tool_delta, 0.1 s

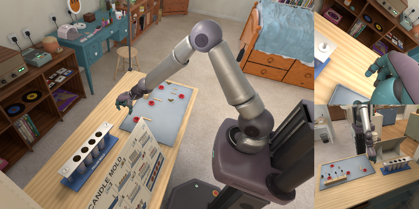R -120 732 691, 0 100 0, -91 0 41, 32, tips 15 15 125, 15 79 126, 6 44 74, -10 40 66, -21 40 60. Base. Camera 891, 5 70 72, 100 -8 0

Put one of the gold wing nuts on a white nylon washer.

R435472510500500522488t500508500i500488500m500500500r500500500l500500500 B500500500
